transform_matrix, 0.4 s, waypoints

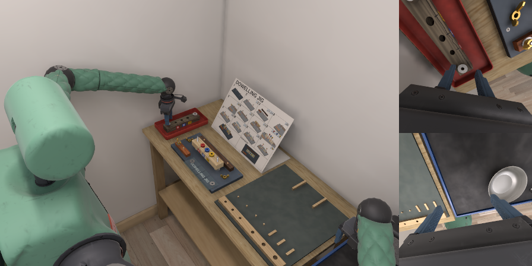R 811 -331 200, 0 0 -100, 0 -100 0, 110. L 704 734 78, 0 -1 -100, -70 -72 0, 45. Camera 72 -575 1210, 41 65 -65, 85 -53 1
right matrix: 1.000 0.000 -0.001 0.811 0.000 -1.000 -0.003 -0.331 -0.001 0.003 -1.000 0.200; gripper: 0.110
left matrix: 0.717 -0.697 -0.001 0.704 -0.697 -0.717 -0.005 0.734 0.003 0.004 -1.000 0.078; gripper: 0.045

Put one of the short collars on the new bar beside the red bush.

right matrix: 1.000 -0.001 -0.001 0.811 -0.001 -1.000 -0.002 -0.331 -0.001 0.002 -1.000 0.200
left matrix: 0.718 -0.696 0.002 0.703 -0.696 -0.718 0.000 0.743 0.001 -0.001 -1.000 0.070
